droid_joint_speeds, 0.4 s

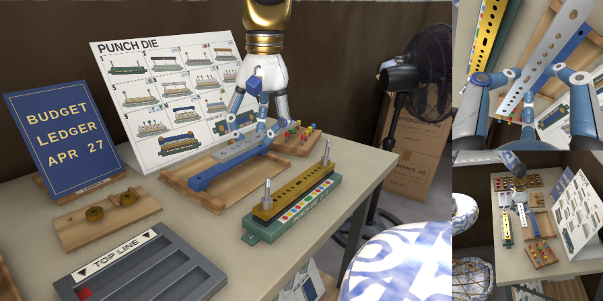R joints -27 32 -48 113 32 48 -41, 475 -82 912, 2 0 -100, 100 4 2, 42, tips 0 -19 145, 28 19 147, -28 19 147. Torso joints 518. Base. Camera 158 301 1126, 65 -61 -44, -69 -72 -2

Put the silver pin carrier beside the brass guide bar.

[-0.23, -0.48, -0.24, 0.59, -0.30, -0.25, 0.04, 0.81, 0.000, 0.000, 0.000, 0.000, 0.000, 0.000, 0.000, 0.000, 0.000, 0.000, 0.000, 0.000, 0.000]
